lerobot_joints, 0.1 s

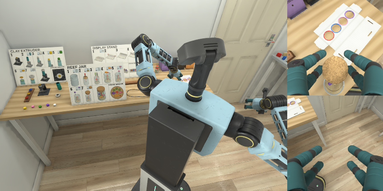R joints 7 63 1 135 61 -77 112, 472 -261 1072, 61 22 -76, 34 -94 0, 50, tips 18 -33 131, 19 33 131, -19 33 131, -19 -33 131. L joints -54 136 26 104 -110 32 -17, 578 296 970, 53 3 -85, 6 -100 0, 33, tips 19 25 131, 19 -25 132, -19 -31 132, -19 32 132. Torso joints 753. Base. Camera -482 -115 1771, 61 41 -68, 58 -81 3
{"right_j1.pos": 6.8, "right_j2.pos": 63.0, "right_j3.pos": 1.2, "right_j4.pos": 134.9, "right_j5.pos": 60.7, "right_j6.pos": -77.0, "right_j7.pos": 111.5, "right_grip.pos": 44, "right_thumb_x.pos": 18.4, "right_thumb_y.pos": -33.0, "right_thumb_z.pos": 131.2, "right_index_x.pos": 18.6, "right_index_y.pos": 32.8, "right_index_z.pos": 131.0, "right_middle_x.pos": -18.6, "right_middle_y.pos": 33.2, "right_middle_z.pos": 131.4, "right_ring_x.pos": -18.6, "right_ring_y.pos": -33.0, "right_ring_z.pos": 131.0, "left_j1.pos": -53.7, "left_j2.pos": 136.4, "left_j3.pos": 25.9, "left_j4.pos": 104.1, "left_j5.pos": -110.0, "left_j6.pos": 32.4, "left_j7.pos": -16.5, "left_grip.pos": 30, "left_thumb_x.pos": 18.6, "left_thumb_y.pos": 24.6, "left_thumb_z.pos": 131.0, "left_index_x.pos": 18.6, "left_index_y.pos": -24.9, "left_index_z.pos": 131.5, "left_middle_x.pos": -18.6, "left_middle_y.pos": -31.1, "left_middle_z.pos": 131.9, "left_ring_x.pos": -18.6, "left_ring_y.pos": 31.7, "left_ring_z.pos": 132.1, "t1.pos": 752.9, "forward.pos": 0.0, "left.pos": 0.0, "turn_left.pos": 0.0}

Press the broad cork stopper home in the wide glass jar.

{"right_j1.pos": 6.8, "right_j2.pos": 63.0, "right_j3.pos": 1.2, "right_j4.pos": 134.9, "right_j5.pos": 60.7, "right_j6.pos": -77.1, "right_j7.pos": 111.5, "right_grip.pos": 45, "right_thumb_x.pos": 18.4, "right_thumb_y.pos": -32.5, "right_thumb_z.pos": 131.0, "right_index_x.pos": 18.6, "right_index_y.pos": 32.7, "right_index_z.pos": 130.7, "right_middle_x.pos": -18.6, "right_middle_y.pos": 34.1, "right_middle_z.pos": 131.2, "right_ring_x.pos": -18.6, "right_ring_y.pos": -33.2, "right_ring_z.pos": 131.1, "left_j1.pos": -53.1, "left_j2.pos": 135.2, "left_j3.pos": 25.3, "left_j4.pos": 106.2, "left_j5.pos": -112.6, "left_j6.pos": 32.8, "left_j7.pos": -14.5, "left_grip.pos": 30, "left_thumb_x.pos": 18.6, "left_thumb_y.pos": 25.1, "left_thumb_z.pos": 131.8, "left_index_x.pos": 18.6, "left_index_y.pos": -25.6, "left_index_z.pos": 131.0, "left_middle_x.pos": -18.6, "left_middle_y.pos": 12.3, "left_middle_z.pos": 113.4, "left_ring_x.pos": -18.6, "left_ring_y.pos": -11.8, "left_ring_z.pos": 113.1, "t1.pos": 752.9, "forward.pos": 0.1, "left.pos": -0.2, "turn_left.pos": 0.0}
